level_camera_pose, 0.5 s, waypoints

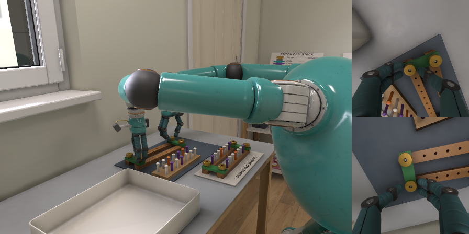R -27 391 1121, 0 100 1, -77 1 -64, 30, tips 0 -24 145, 12 23 147, -12 23 146. L -141 392 911, 0 100 -1, -39 1 92, 29, tips 0 24 145, 12 -23 147, -12 -23 146. Base. Camera 445, -1 27 96, 100 2 0
R493598530500600501423501436030t500500500i500500500m500500500 L465598478500600499461501592029t500500500i500500500m500500500 B500500500

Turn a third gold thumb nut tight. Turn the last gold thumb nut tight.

R493598530500600501517501401030t500501500m500499500 L465599478500600499401500513030i500501500
